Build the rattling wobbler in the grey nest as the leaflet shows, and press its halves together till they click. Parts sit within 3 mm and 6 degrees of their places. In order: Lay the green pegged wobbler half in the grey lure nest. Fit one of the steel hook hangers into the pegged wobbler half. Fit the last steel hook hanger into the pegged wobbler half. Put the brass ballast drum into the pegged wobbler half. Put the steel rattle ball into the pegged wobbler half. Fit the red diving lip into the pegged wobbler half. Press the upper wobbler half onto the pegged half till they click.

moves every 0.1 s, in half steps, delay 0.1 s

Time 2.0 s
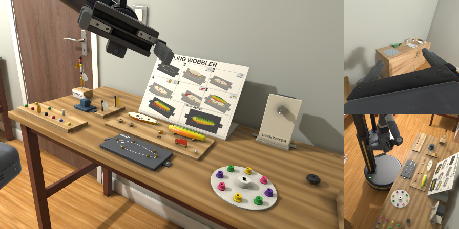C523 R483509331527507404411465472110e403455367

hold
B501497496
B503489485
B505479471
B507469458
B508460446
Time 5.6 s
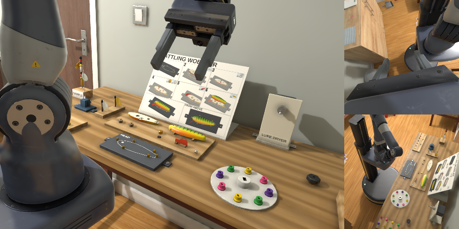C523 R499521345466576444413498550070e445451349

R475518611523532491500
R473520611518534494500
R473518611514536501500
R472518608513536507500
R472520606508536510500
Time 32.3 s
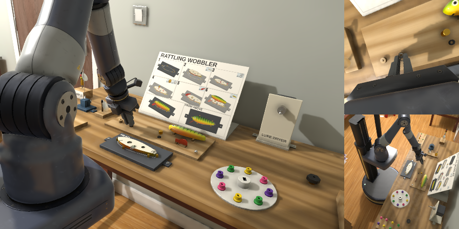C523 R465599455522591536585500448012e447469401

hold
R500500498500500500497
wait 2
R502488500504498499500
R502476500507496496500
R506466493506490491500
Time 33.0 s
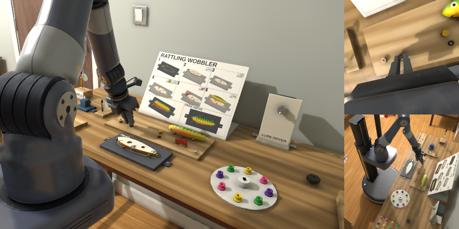C523 R465597455523589539586500449011e447468399

R510464486506482491500
R513468479505474495500
R514476475502472499500
R515480471503472505500
R516484469506474510500
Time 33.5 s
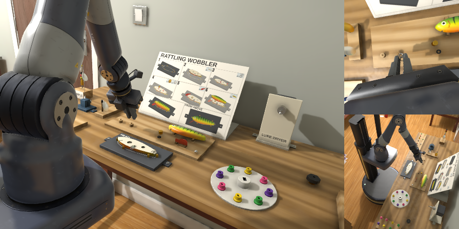C523 R468589450516587547595499470011e450462388

R516486467504470507500
R514488466503466503500
R516490467500464498500
R517494465499464496500
R517496463497464495500
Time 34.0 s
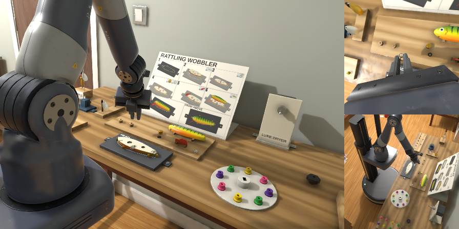C523 R472586441499586550600500501011e457459380

R519496463495464495500
R519496463495466497500
R517498463494466499500
R518498461494464499500
R518500461494464499500
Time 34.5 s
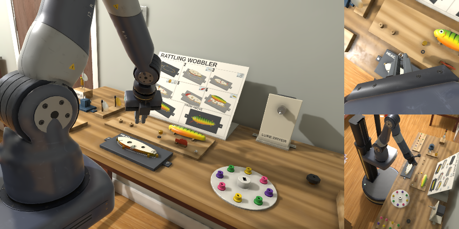C523 R477586430485589543594498535011e462459375

R518502461494466499500
R518502461496466501500
R518502461496466501500
R519504463498466500500
R517506463498466500500
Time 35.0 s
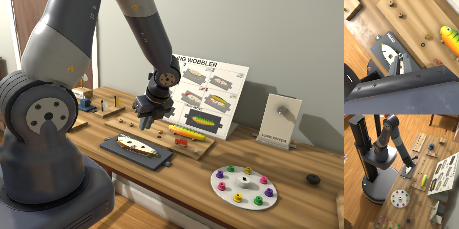C523 R482586421474590534579500561011e467460373

R517506463498466500500
R519508463499466498500
R519514465500470498500
R513522470500476500500
R509528478498482501500
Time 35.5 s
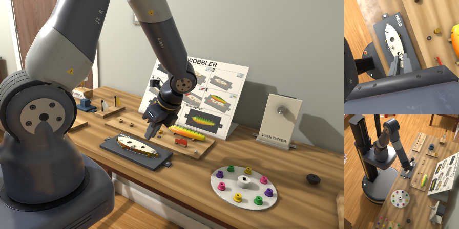C523 R487589411466591524557499582011e473462373

R505526489500490502500
R501520496502494500500
hold
R498502500
hold
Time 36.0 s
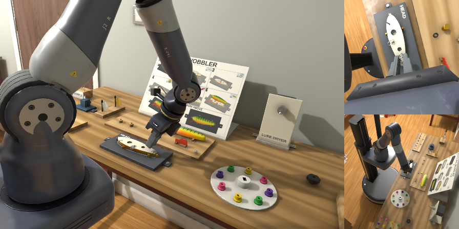C523 R488595409464591522550500586011e479466375

hold
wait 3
R508500494
R515502487
R519504482500502500500
R517506481
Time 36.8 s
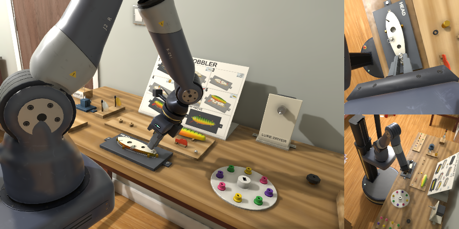C523 R491595407464591522551500586011e481466374

R512508486
R505512495
R502512499
R502510499
R500506498
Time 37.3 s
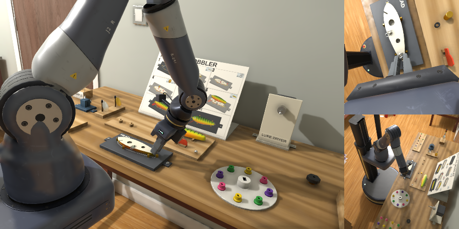C523 R492598405464591522551500586011e484468375

hold
hold
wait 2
R500500500500500500508
hold
hold
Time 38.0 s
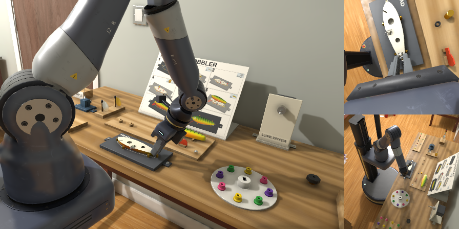C523 R492598405464591522551500586020e485468375

hold
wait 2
R499486498
R500472500500502500521
R501466506500506500500
R499464512500512500500
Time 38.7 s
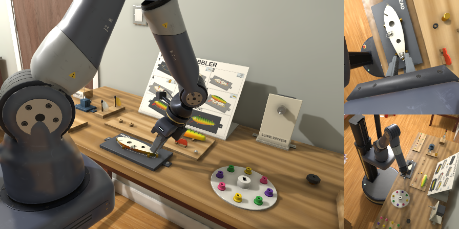C523 R493594406464591522553500585029e481466373

R501466523500520500500
R500472533500528500500
R501480537500532500500
R501484539500534500500
R500488541500536500500
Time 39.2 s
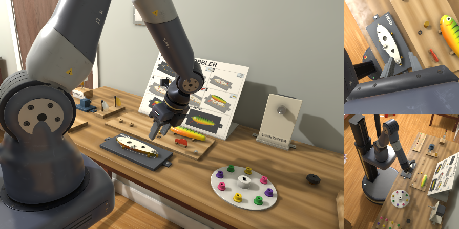C523 R493587415472591531573500568040e474462372

R503490540502536500500
R503492540502534500500
R502494542500534500500
R502494542500534500500
R501496539500534500500
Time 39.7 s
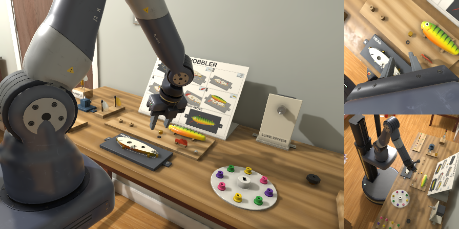C523 R493585427483591539592500540040e470461374

R502498542500534500500
R502500542502534500500
R503502540502534499500
R503504540500534498500
R503506540500534500500
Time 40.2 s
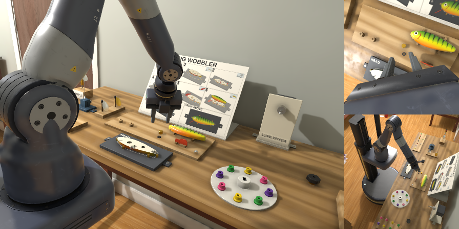C523 R494585438497590542600500508040e466461379

R504510536500532500500
R503520530500526500500
R501526521500520500500
R502524511
R500520502500504498500
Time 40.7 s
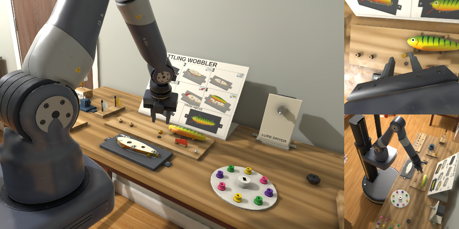C523 R494591446506591542599500486040e467465387

R500510498
hold
hold
hold
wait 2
R503508505502500500496
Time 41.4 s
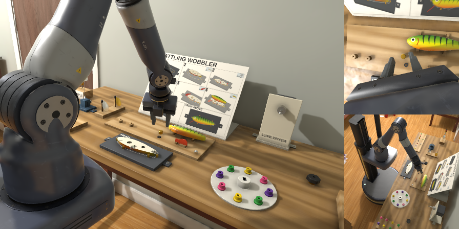C523 R495592446507591542599499486040e467466388

R504516507
R505524505500500500496
R501530502500500500496
R500524502
R500516500500500500496
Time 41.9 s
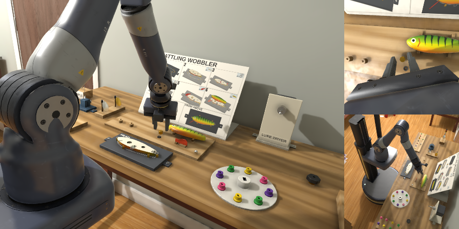C523 R495599447506590543599500486032e471470393

R500508498
R500502498500500500497
hold
hold
R500498498500500500494
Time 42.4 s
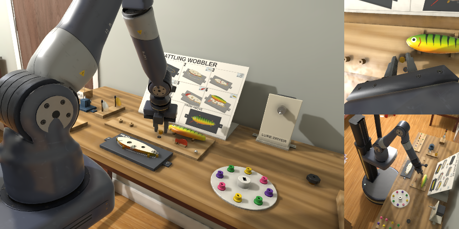C523 R495600447506590542599500486025e472471393

hold
R500498498500500500494
hold
R500500500500500500494
hold
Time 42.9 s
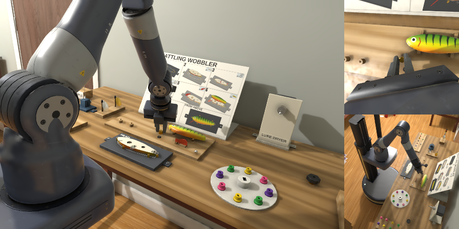C523 R495600447506590542599500486015e472471393

hold
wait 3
R498488500502500500500
R499474498
R499462496505500497500
R494456492509500496500
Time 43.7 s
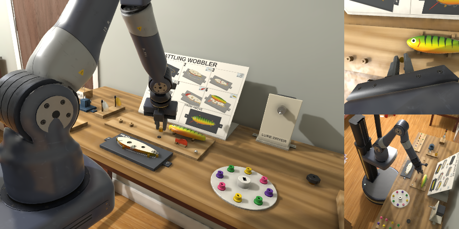C523 R495595447507590544599499486015e469468390

R472454471
R451456445504500501500
R439468430
R432484424
R432498424498498501500
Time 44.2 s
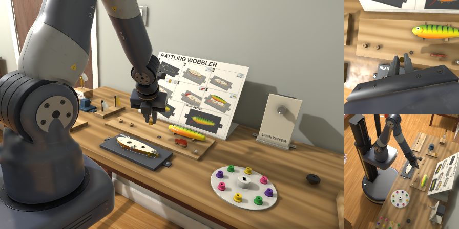C523 R482586433508588548599499486015e458458376

R435510427497498503500
R450524443495498505500
R466534461493500504500
R484532482494500501500
R498524493496500499500
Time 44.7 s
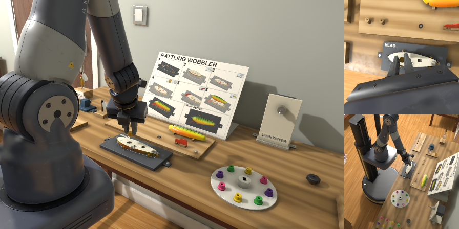C523 R470592420505590544599501487015e456458376

R501514496
hold
hold
hold
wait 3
R500506502500502498500
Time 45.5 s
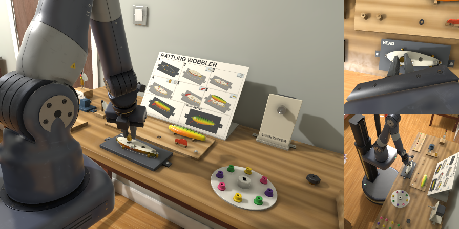C523 R470594419505590543599501487015e458459378

R500512502
R500512500
R500512500
R500510500
R500508498
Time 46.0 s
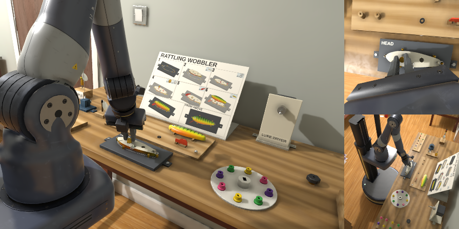C523 R470597420506590543599500486015e460461382

R500508498
hold
hold
R500500500500500500510
R500500500500500500507
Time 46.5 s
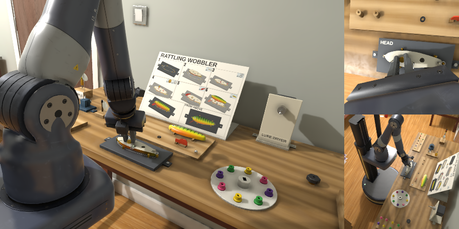C523 R470598420506590543599500486017e460461384

hold
hold
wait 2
R500486500
R504472499500500500514
R523458499504504499500
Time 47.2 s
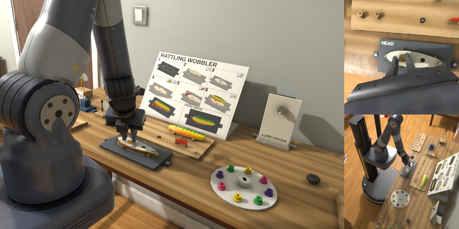C523 R470595420506590543599500486024e458459380

R548450499509512496500
R575454497507520496500
R596466496505524497500
R606478495505526497500
R609486493502528499500
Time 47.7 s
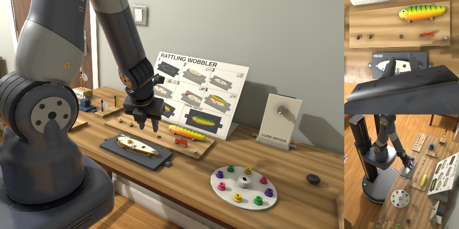C523 R492584419517587546595498468036e459456368

R609494493500528500500
R609502493500526502500
R602510494500526502500
R596516494500526502500
R572526493497522503500
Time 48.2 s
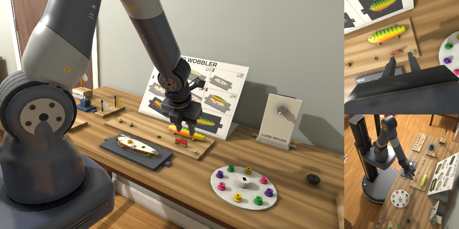C523 R521585417526587541584500445036e472461370

R547534493493516504500
R521532497493510502500
R506524499493506502500
R500512498
hold
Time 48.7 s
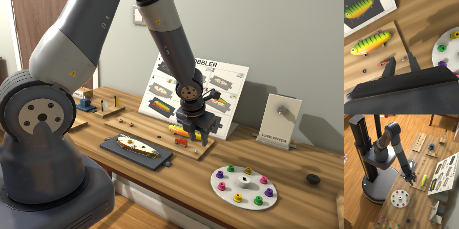C523 R527592417527590534579500438036e479465375

hold
hold
R498498500
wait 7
R498500500
hold
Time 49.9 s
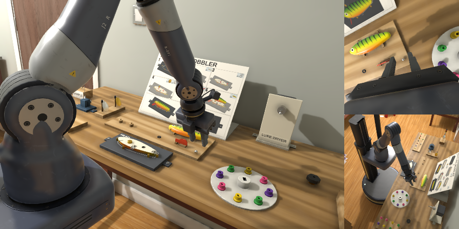C523 R527592417527590534579499438036e479465375

R499500498
hold
hold
R498508500500500500494
R496520499
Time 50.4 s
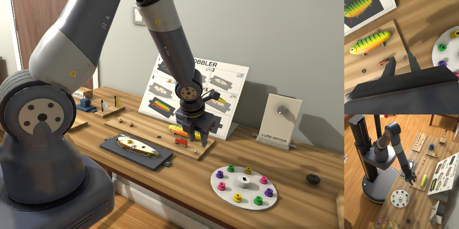C523 R527593416527590534579499438033e480466375

R497528497500500500494
R499528498500500500494
R499524498500500500495
R499518498
hold
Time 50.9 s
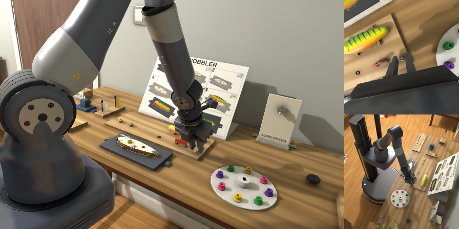C523 R526600416527590533579500438022e484470378

hold
hold
R500500500
R500500500500500500496
hold
R500498498500500500496
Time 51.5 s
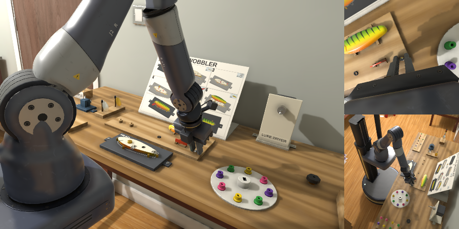C523 R526601416527590533579499438018e485470379

hold
R500498500500500500496
hold
R498500500500500500497
hold
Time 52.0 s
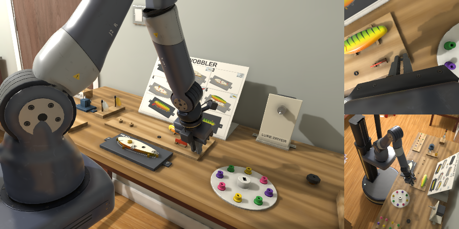C523 R527601416527590533579499438011e485470379

hold
hold
R500488498
R500476500502500499500
R500468500505498497500
R494464501505498495500
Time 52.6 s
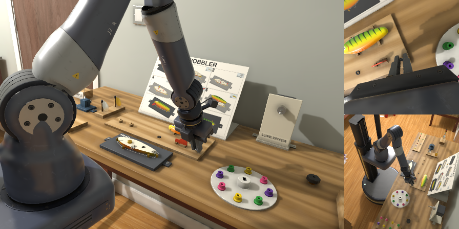C523 R527597416527590534579500438011e482467376

R469456499505494495500
R443454499505488497500
R418464497504484499500
R404476496502480500500
R399488494500478502500
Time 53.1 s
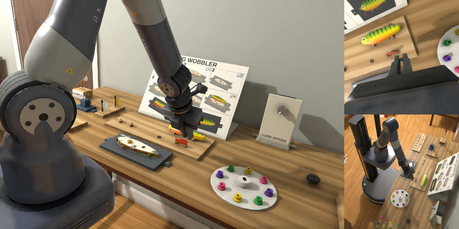C523 R515588416527587540583500445011e471460371

R399498494498476501500
R401506495497476503500
R409514495497478505500
R433526494495482505500
R458534494495488503500
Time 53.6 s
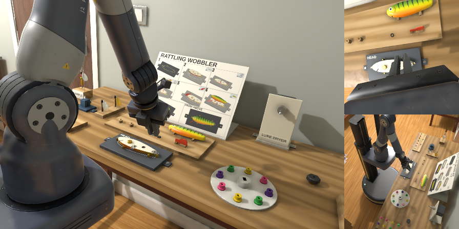C523 R486588414515589543594501465011e459456370

R480532497496494501500
R494522499496498499500
R500512498
R500504498
hold
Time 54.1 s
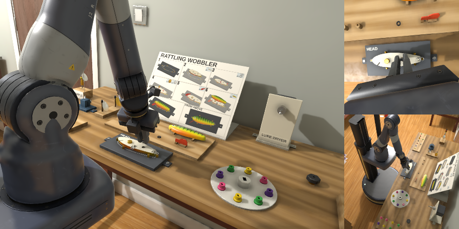C523 R482594414514591540595500469011e463459376

hold
hold
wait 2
R502504499
R505508497
R502510499
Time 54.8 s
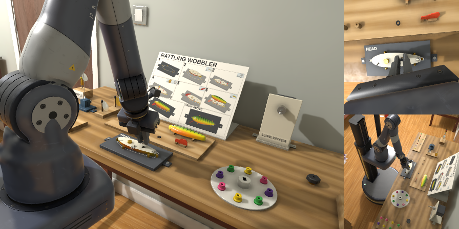C523 R483595414513590540595500469011e463459376

R500510498
R500508498
R500506498
R500504500
hold
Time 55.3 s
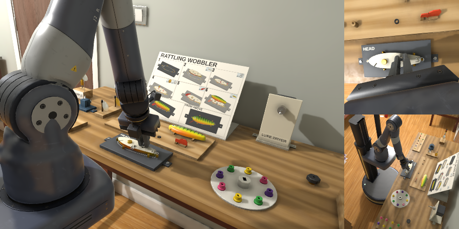C523 R483597414513590540595500469011e466461379

hold
R500500500500500500507
hold
hold
hold
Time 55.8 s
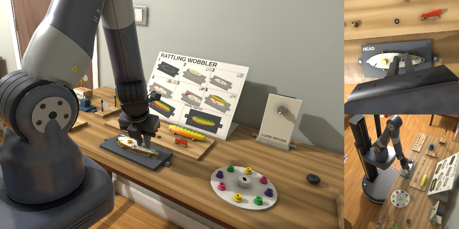C523 R483597414513591540595500469018e466461379

hold
hold
R499486498
R500474500502500500518
R504468501504494499500
R509466504505486497500
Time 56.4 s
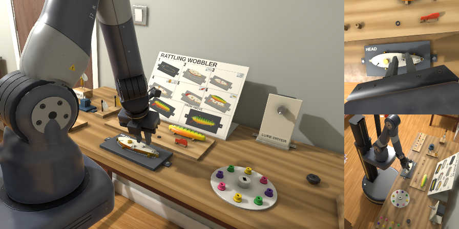C523 R483593414513590542596500471031e462459374

R517466508505478495500
R520472511505472495500
R526478512505468497500
R526482510502466499500
R528486511498464500500
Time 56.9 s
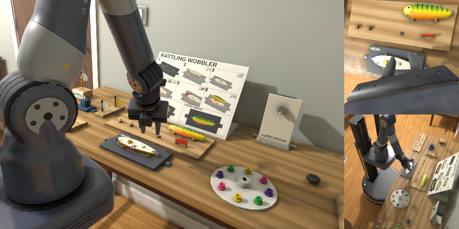C523 R489586417504588548600497497036e462457368

R528490511498462500500
R529492509498462501500
R529492509496464501500
R529494509494464501500
R531496509496464501500
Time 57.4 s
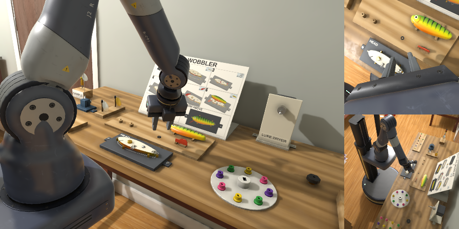C523 R497583420487590542595498532036e469459369

R531498509498464501500
R531498509498464501500
R531500509498464500500
R531502509500464500500
R531502509500464500500
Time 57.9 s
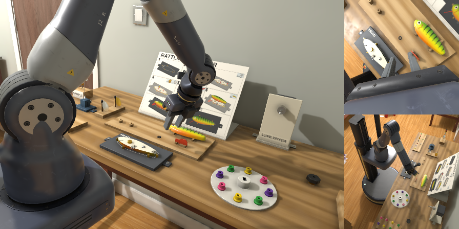C523 R506583423473590533578500563036e478464374

R531504509500464498500
R531508509500466498500
R529512509500470498500
R525518508500476498500
R518524504500482500500
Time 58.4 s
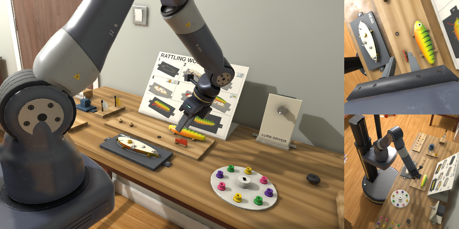C523 R514586425466591524556499583036e487471379

R508524502500488500500
R500520498500492502500
R499510498
hold
hold
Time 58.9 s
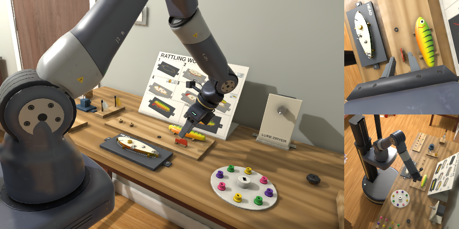C523 R515591425463591521550500586036e490475382

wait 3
R498508500502498500496
R498518500
R498524500500498500496
R498524500
R498522500500500500496
